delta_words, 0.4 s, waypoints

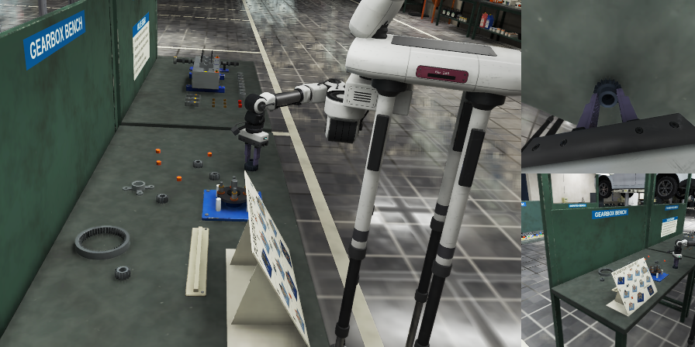R 20 750 1798, 0 100 0, -75 0 66, 31. Base. Camera 786, 3 41 91, 100 -7 0

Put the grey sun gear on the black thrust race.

R left 3 up 73 near 18 cw 1 close 8 B500500500
